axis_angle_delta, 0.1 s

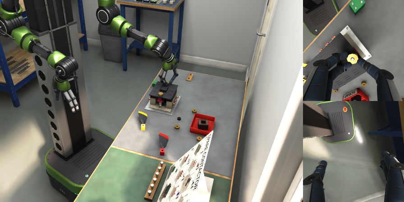R 176 -202 888, 4 -1 -100, 100 -5 4, 126, tips 0 -75 146, 12 74 147, -12 74 147. L 438 319 861, -2 -4 -100, 46 89 -4, 16, tips 0 18 145, 12 -21 147, -12 -10 145. Base. Camera 1189 -873 1732, -48 66 -58, 80 60 2

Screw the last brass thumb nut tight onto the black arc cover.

right position: 0.0 0.0 0.0; index: 0.0 0.0 0.0; middle: 0.0 0.0 0.0
left position: -0.5 0.1 1.0; rotation: -0.07 0.10 -0.99 0.5; gripper: 2.4; thumb: 0.0 0.5 0.0; index: 0.0 -0.4 -0.1; middle: 0.0 -0.8 0.0
